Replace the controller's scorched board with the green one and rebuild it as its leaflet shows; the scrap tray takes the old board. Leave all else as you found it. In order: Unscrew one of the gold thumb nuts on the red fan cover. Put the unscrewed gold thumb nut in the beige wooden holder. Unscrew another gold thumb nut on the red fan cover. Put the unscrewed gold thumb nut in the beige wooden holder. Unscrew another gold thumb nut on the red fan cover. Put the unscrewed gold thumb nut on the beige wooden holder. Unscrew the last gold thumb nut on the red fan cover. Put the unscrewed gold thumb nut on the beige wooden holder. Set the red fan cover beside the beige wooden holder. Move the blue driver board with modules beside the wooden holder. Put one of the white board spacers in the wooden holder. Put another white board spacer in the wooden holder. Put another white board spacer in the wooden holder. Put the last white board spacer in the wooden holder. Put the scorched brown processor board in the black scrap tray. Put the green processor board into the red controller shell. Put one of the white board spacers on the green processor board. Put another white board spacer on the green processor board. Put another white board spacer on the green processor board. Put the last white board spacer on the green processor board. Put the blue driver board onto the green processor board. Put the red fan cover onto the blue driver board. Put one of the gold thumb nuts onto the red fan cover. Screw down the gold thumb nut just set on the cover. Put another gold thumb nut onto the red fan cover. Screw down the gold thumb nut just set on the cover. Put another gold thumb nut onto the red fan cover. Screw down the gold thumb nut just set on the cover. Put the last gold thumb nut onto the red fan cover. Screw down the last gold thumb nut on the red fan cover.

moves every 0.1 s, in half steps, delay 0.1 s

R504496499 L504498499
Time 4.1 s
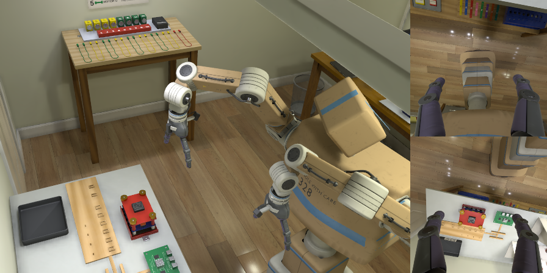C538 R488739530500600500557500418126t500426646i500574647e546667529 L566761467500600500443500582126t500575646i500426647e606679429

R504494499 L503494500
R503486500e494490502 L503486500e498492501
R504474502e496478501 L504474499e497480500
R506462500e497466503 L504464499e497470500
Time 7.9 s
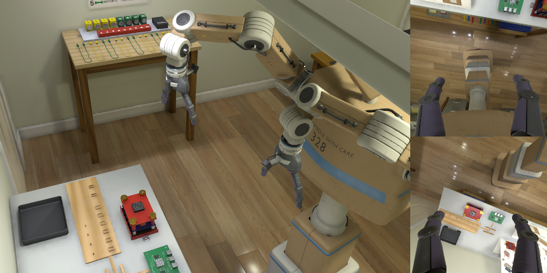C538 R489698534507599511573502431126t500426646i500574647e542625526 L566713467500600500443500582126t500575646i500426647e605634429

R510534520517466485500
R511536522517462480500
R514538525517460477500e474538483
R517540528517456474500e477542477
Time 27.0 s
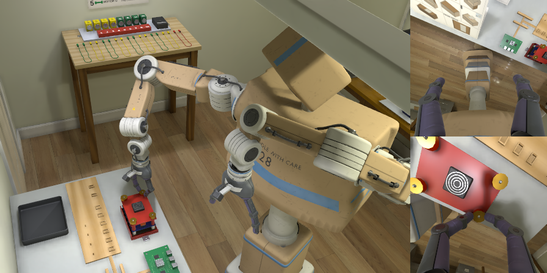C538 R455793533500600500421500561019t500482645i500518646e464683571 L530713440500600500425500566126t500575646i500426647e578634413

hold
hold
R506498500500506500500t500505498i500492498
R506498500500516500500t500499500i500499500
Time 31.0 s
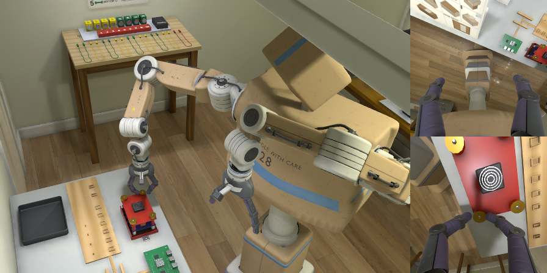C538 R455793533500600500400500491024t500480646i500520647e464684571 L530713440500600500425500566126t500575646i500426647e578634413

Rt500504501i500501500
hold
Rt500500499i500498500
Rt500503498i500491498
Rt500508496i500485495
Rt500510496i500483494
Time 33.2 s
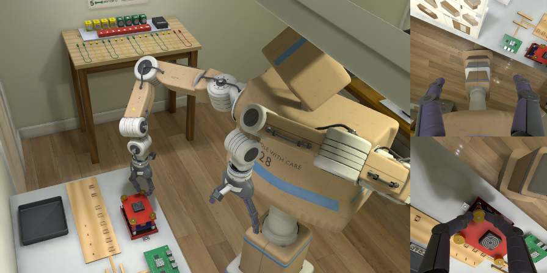C538 R455793534500600500595500467019t500483646i500518646e464684571 L530713440500600500425500566126t500575646i500426647e578634413

R506496500500392500500
R506498500500390500500
R506498500500392500500
R506496500500392500500
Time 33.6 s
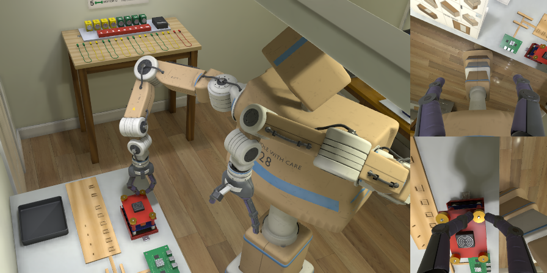C538 R455793533499600500588501548019t500483646i500518646e464684571 L530713440500600500425500566126t500575646i500426647e578634413

R504496502502390499500
R504498502502392499500
R504498502500390500500
R504496502500390500500e495498494
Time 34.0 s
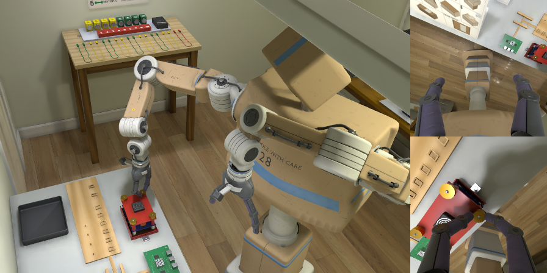C538 R455793533500600500525500597019t500483646i500518646e464684571 L530713440500600500425500566126t500575646i500426647e578634413

R504498502500390500500
R503498500500390500500
R503496503500400500500
R503498503500436500500
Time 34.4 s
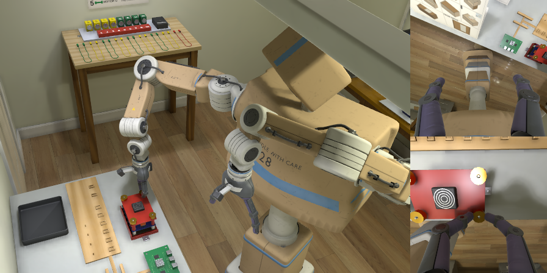C538 R455793533500600500446500584019t500483646i500518646e464684571 L530713440500600500425500566126t500575646i500426647e578634413

R501498502500478500500
hold
hold
R501498502500504500500t500508497i500489496
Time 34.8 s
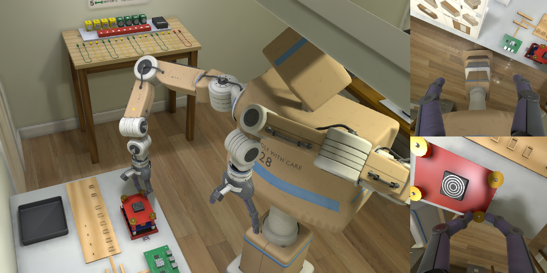C538 R455793533500600500431501572019t500483646i500518646e464684571 L530713440500600500425500566126t500575646i500426647e578634413

R501498502500516500500t500503499i500496499
R503498500501552502500t500499500i500501500
R503496500501588502500t500497500i500503500
R503496500500606500500t500496500i500505500
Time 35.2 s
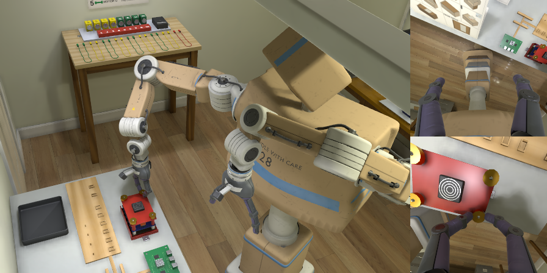C538 R455793533500600500453500588022t500481646i500519647e464684571 L530713440500600500425500566126t500575646i500426647e578634413

R503498500500610500500
R503498500500608500500t500498500i500502500
R503496500500608500500t500498500
R503496500501608502500
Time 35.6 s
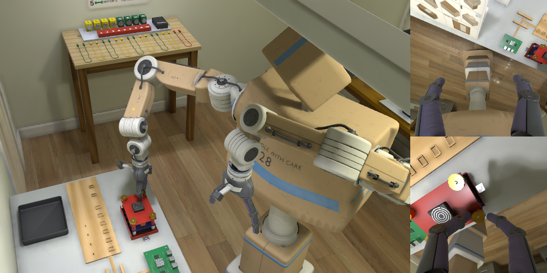C538 R455793534500600500533500594029t500477646i500523647e464684572 L530713440500600500425500566126t500575646i500426647e578634413

R504496499501608502500
R504496499500608500500e495496497
R503496500500608500500
R502496499500608500500
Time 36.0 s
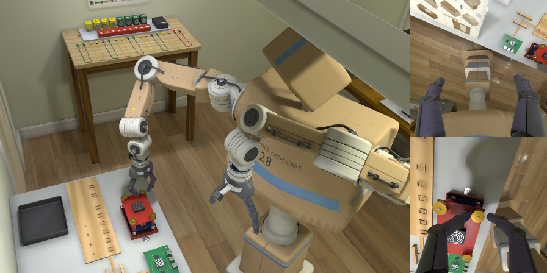C538 R455793533500600500592500540030t500476646i500523647e464684571 L530713440500600500425500566126t500575646i500426647e578634413

R503498500500606500500
R503498500500606500500
R503496500501608502500
R503496500501608502500
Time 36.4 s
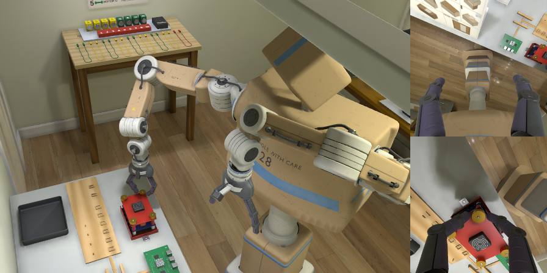C538 R455793534500600500592500460030t500476646i500523647e464684571 L530713440500600500425500566126t500575646i500426647e578634413

R503496500500608500500
R503496500500610500500
R503498500500608500500
R503498500498610501500
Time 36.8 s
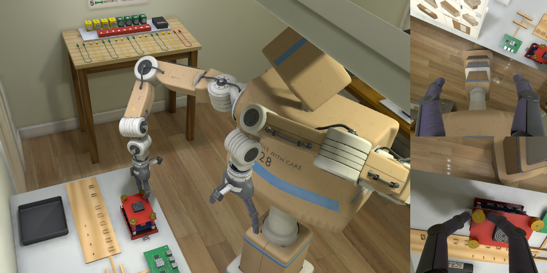C538 R455793534500600500533500406030t500476646i500523647e464684571 L530713440500600500425500566126t500575646i500426647e578634413

R503496500500608500500
R503496500500606500500
R503496500500610500500
R503496500500610500500e495496497
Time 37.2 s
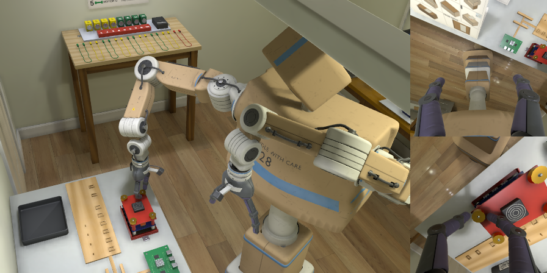C538 R455793534500600500453500412030t500476646i500523647e464685572 L530713440500600500425500566126t500575646i500426647e578634413

R504498502500606500500
R502496499498608501500
R503496500500602500500
R503496500500562500500
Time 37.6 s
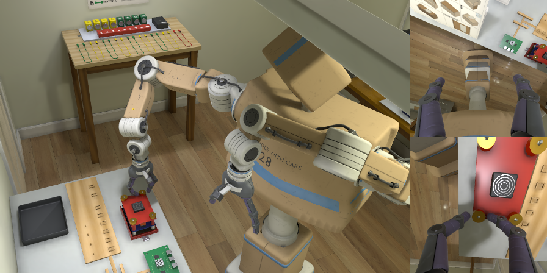C538 R455793534500600500404500474030t500476646i500523647e464684571 L530713440500600500425500566126t500575646i500426647e578634413

R503498500500522500500
hold
hold
Rt500505500i500495500
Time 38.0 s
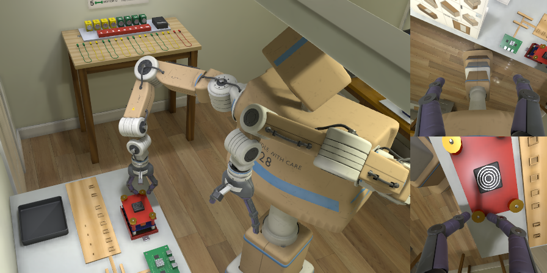C538 R455793534501600500400501492030t500476646i500523647e464684571 L530713440500600500425500566126t500575646i500426647e578634413

hold
Rt500505500i500495500
Rt500501500i500495500
R503496500t500503499i500497499
Rt500507498i500491497
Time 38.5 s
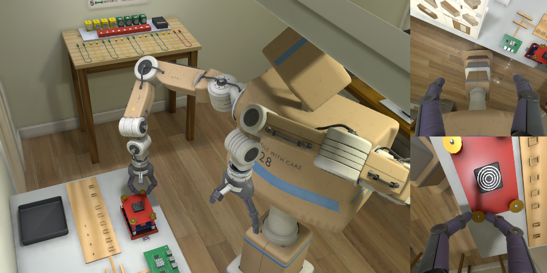C538 R455793534501600500400501492022t500480646i500519647e464684571 L530713440500600500425500566126t500575646i500426647e578634413

Rt500511496i500486494
Rt500512496i500484494
R503496500501492502500t500512496i500484494
R503496500501454502500
R503496500500412500500
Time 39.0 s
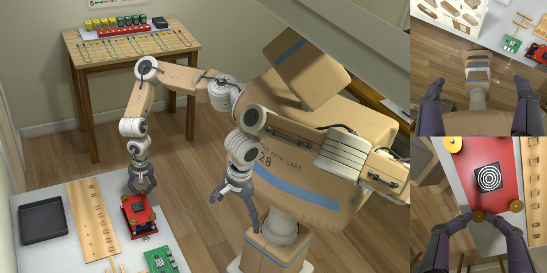C538 R455793534500600500401500485019t500481646i500518646e464684571 L530713440500600500425500566126t500575646i500426647e578634413

R503496500500394500500
R503496500500392500500
R503496500500388500500
R503496500500390500500
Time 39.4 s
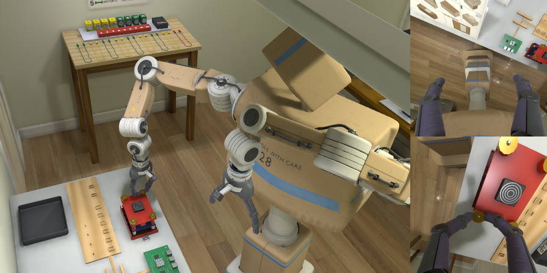C538 R455793534500600500441500419019t500482646i500518646e464684571 L530713440500600500425500566126t500575646i500426647e578634413

R503496500500392500500
R503496500500390500500
R503496500500392500500
R504496499500390500500e493494495
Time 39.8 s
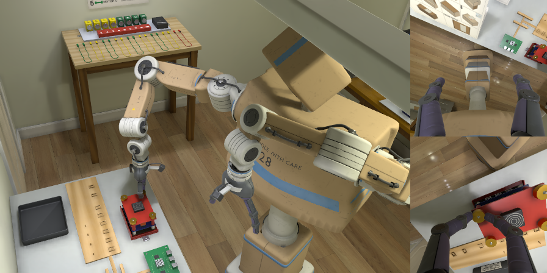C538 R455793534500600500520500402019t500482646i500518646e464684571 L530713440500600500425500566126t500575646i500426647e578634413

R504496499500392500500
R503494500500388500500
R503496500500392500500
R504496499500392500500
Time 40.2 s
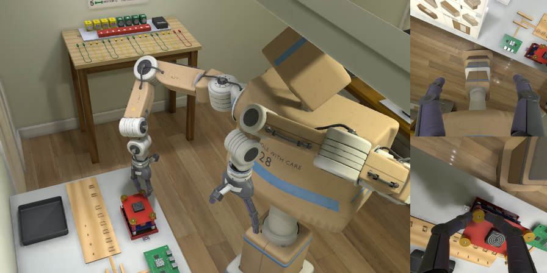C538 R455793534500600500586500448019t500482646i500518646e464684571 L530713440500600500425500566126t500575646i500426647e578634413

R504494499500390500500
R503496500500390500500
R503496500498390501500
R504494499498390501500
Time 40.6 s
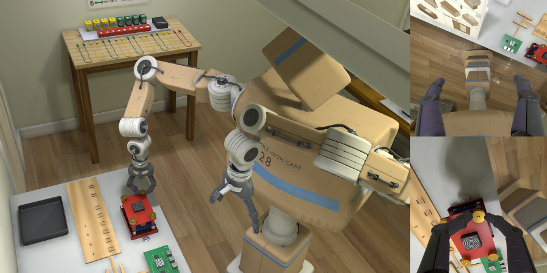C538 R455793533500600500596500528019t500482646i500518646e464684571 L530713440500600500425500566126t500575646i500426647e578634413

R504496499500392500500
R503496500500392500500
R503494500500390500500
R504496499500392500500
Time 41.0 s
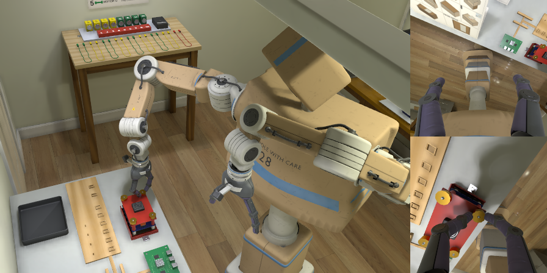C538 R455793533500600500544500590019t500482646i500518646e464684571 L530713440500600500425500566126t500575646i500426647e578634413

R504496499500390500500
R503494500500390500500
R503494500498390501500e495494497
R504496499498398501500
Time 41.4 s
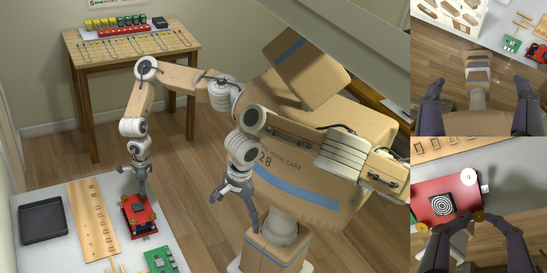C538 R455793534500600500465500594019t500482646i500518647e463683571 L530713440500600500425500566126t500575646i500426647e578634413

R504496499500436500500
R503496500500476500500
hold
hold
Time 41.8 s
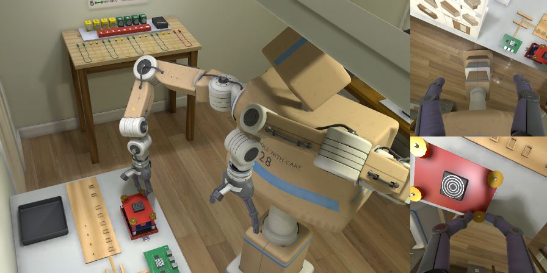C538 R455793533500600500431500573019t500482646i500518647e463683571 L530713440500600500425500566126t500575646i500426647e578634413

R503496500500504500500t500508497i500487495
R503496500500516500500t500503499i500495499
R504496499500552500500t500499500i500501500
R504496499500588500500t500497500i500503500
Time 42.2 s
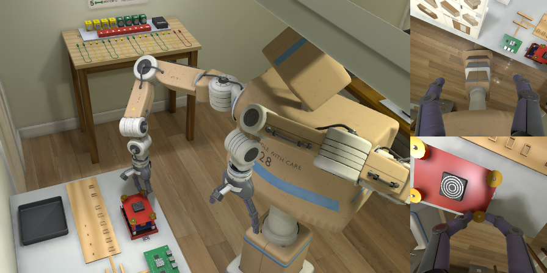C538 R455793533500600500440500580020t500482646i500519647e463683571 L530713440500600500425500566126t500575646i500426647e578634413

R503496500500604500500t500495500i500505500
R503496500500606500500t500495500
R503496500500606500500
R503496500500610500500i500501500
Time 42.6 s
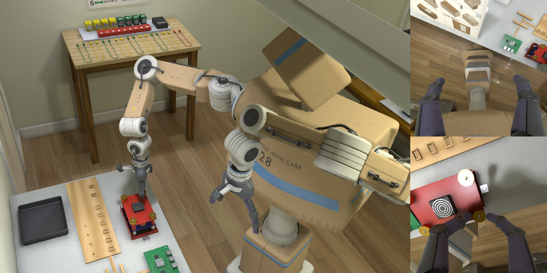C538 R455793533500600500512500599030t500477646i500524647e464684571 L530713440500600500425500566126t500575646i500426647e578634413

R503496500500610500500
R503496500501606502500i500499500
R504498502501608502500
R503498500500610500500
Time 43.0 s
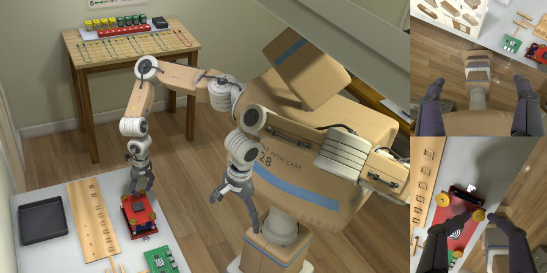C538 R455793533500600500581500559031t500476646i500524647e464684571 L530713440500600500425500566126t500575646i500426647e578634413

R503496500500610500500
R503496500500608500500
R503498500500610500500
R502496499500608500500
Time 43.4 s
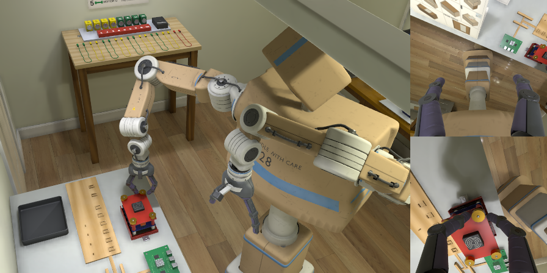C538 R455793533500600500598500480031t500476646i500523647e464684571 L530713440500600500425500566126t500575646i500426647e578634413

R503496500500608500500
R503496500500608500500e495496497
R504498502500608500500
R502496499500608500500
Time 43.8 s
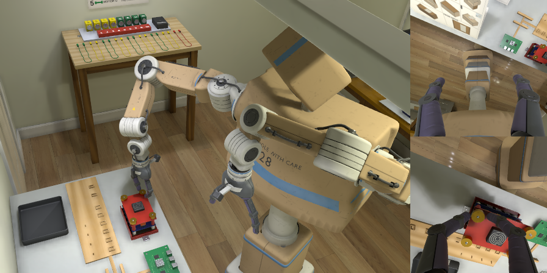C538 R455793533500600500552500415031t500476646i500523647e464684571 L530713440500600500425500566126t500575646i500426647e578634413

R503496500500608500500
R503496500500606500500
R504498502500610500500
R503496500500610500500
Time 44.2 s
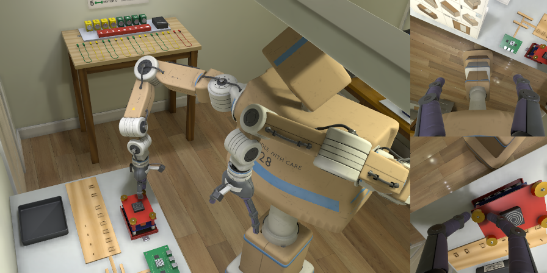C538 R455793533500600500474500404030t500476646i500523647e464684571 L530713440500600500425500566126t500575646i500426647e578634413

R503496500500610500500
R503496500501606502500
R503498500501608502500
R503498500500600500500
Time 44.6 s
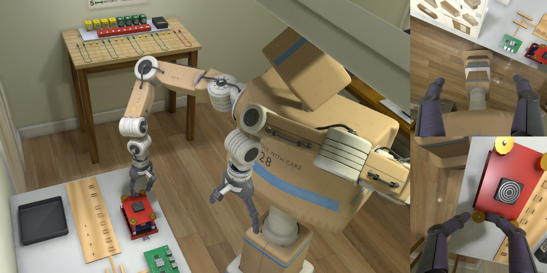C538 R455793533500600500411500454030t500476646i500523647e464684571 L530713440500600500425500566126t500575646i500426647e578634413

R503496500500562500500
R503496500498522501500
hold
hold
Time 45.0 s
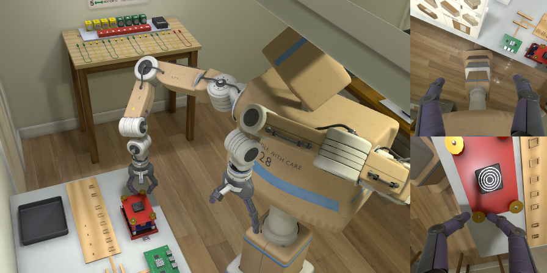C538 R455793533500600500400500491030t500476646i500523647e464684572 L530713440500600500425500566126t500575646i500426647e578634413

hold
hold
Rt500505500i500494500
hold
Rt500505500i500494500
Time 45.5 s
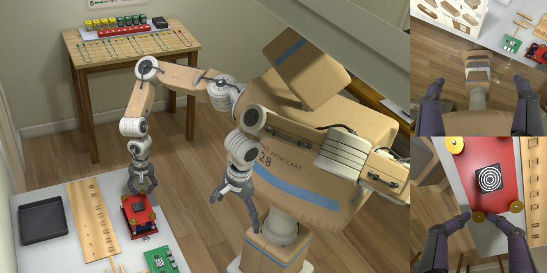C538 R455793533500600500400500490024t500480646i500520647e464684572 L530713440500600500425500566126t500575646i500426647e578634413

Ri500499499
Rt500504498i500492497
Rt500508497i500486495
Rt500511496i500481493
Rt500511496i500482493
R503496500500476500500
R503496500500432500500
R503496500500402500500t500511496
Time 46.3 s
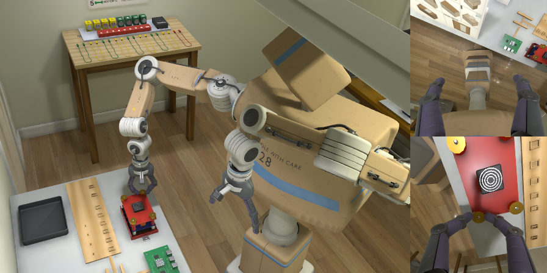C538 R455793533500600500403500476020t500481646i500518646e464684572 L530713440500600500425500566126t500575646i500426647e578634413

R503496500500392500500
R503496500501390502500
R503496500501390502500
R503496500500390500500
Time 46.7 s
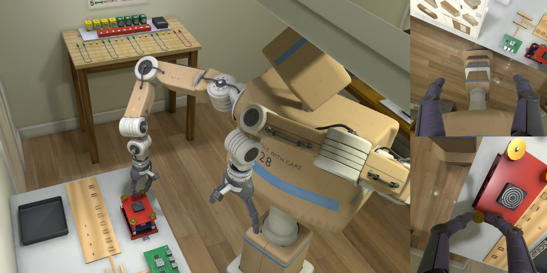C538 R455793533500600500450500414020t500481646i500518646e464685572 L530713440500600500425500566126t500575646i500426647e578634413

R503496500500388500500
R502496499500392500500
R502496499500390500500
R502496499500390500500
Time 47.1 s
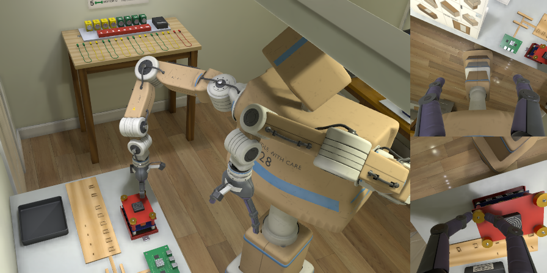C538 R455793534500600500530500405020t500481646i500518646e464685572 L530713440500600500425500566126t500575646i500426647e578634413

R503496497500390500500
R503496497500392500500
R503496497500390500500
R504496499500392500500
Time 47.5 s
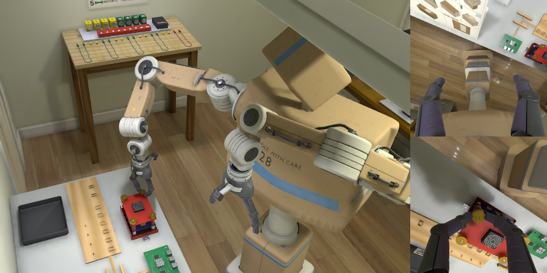C538 R455793533500600500591500459020t500481646i500517646e464685572 L530713440500600500425500566126t500575646i500426647e578634413

R503496500500392500500
R503496500500392500500i500485495
R503496500498390501500e495494497
R503496500500392500500
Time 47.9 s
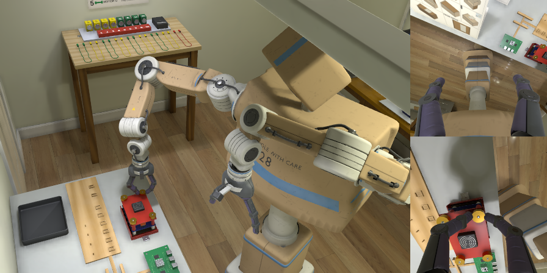C538 R455793533500600500592500538019t500481646i500518646e464684572 L530713440500600500425500566126t500575646i500426647e578634413

R503496500500390500500
R504496499500390500500
R504496499500394500500
R503496500500392500500
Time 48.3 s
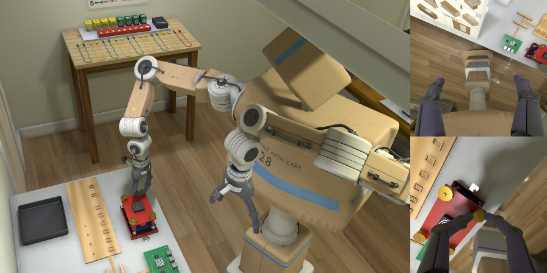C538 R455793533500600500534500594019t500482646i500518647e464684571 L530713440500600500425500566126t500575646i500426647e578634413

R503496500500390500500i500483493
R503496500500390500500
R503496500499390498500
R503496500499416498500
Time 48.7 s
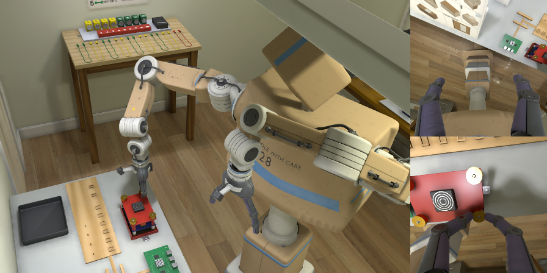C538 R455793534500600500453500588019t500482646i500518647e464684571 L530713440500600500425500566126t500575646i500426647e578634413

R503496497500462500500
Rt500509497i500486495
R504496499498498501500t500507498i500488496
Rt500508497i500486495
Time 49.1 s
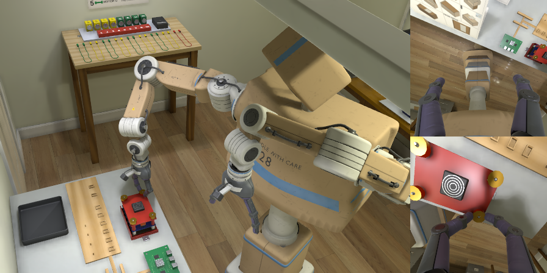C538 R455793533500600500431500572019t500482646i500518647e464684572 L530713440500600500425500566126t500575646i500426647e578634413

Rt500509496i500484494
R502496499500504500500t500505498i500492497
R502496499500508500500t500499500i500499500
R503496497500532500500t500498500i500502500
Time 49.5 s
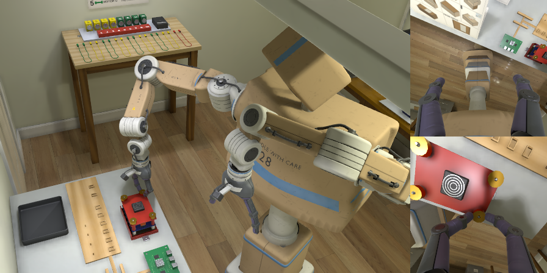C538 R455793533500600500432500573020t500482646i500519647e464684572 L530713440500600500425500566126t500575646i500426647e578634413

R503496500500572500500t500496500i500504500
R503498500500598500500t500496500i500503500
R504498502500608500500
R504496502500608500500
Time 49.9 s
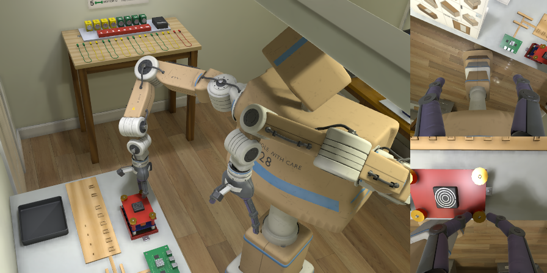C538 R455793533500600500481500598028t500478646i500523647e464684572 L530713440500600500425500566126t500575646i500426647e578634413

R504496502501610502500t500499500
R503498500501610502500
R502496499500608500500
R503496500500606500500
